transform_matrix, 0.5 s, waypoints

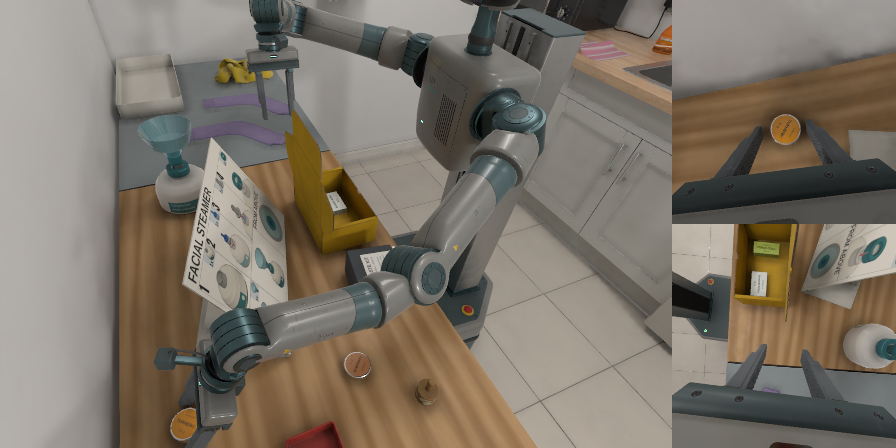R 549 -147 219, 0 17 -98, 100 0 0, 63. L 870 533 17, 47 0 -88, 0 -100 0, 80. Base. Camera 724 832 742, -25 -68 -69, -95 32 3
right matrix: 0.002 1.000 0.001 0.549 0.985 -0.002 0.173 -0.147 0.173 0.001 -0.985 0.219; gripper: 0.063
left matrix: 0.885 -0.002 0.466 0.870 -0.003 -1.000 0.000 0.533 0.466 -0.001 -0.885 0.017; gripper: 0.080
base: 0.000 0.000 0.000

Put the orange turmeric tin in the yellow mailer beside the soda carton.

right matrix: 0.002 1.000 0.000 0.549 0.985 -0.002 0.174 -0.147 0.174 0.000 -0.985 0.219; gripper: 0.064
left matrix: 0.885 -0.002 0.466 0.869 -0.002 -1.000 0.001 0.533 0.466 -0.002 -0.885 0.018; gripper: 0.044
